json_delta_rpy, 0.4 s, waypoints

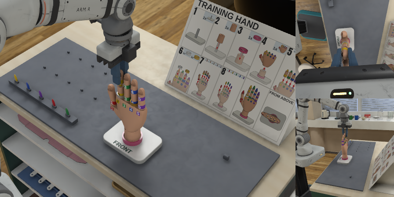R 498 95 1116, 0 0 -100, 97 23 0, 17. Camera -10 -684 1906, 44 58 -68, 79 -61 0

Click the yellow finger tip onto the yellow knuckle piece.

{"arm": {"position": {"x": 0.1, "y": -0.3, "z": -18.2}, "rotation": {"roll": 0.0, "pitch": -0.2, "yaw": 0.5}, "grip": 0.00}}
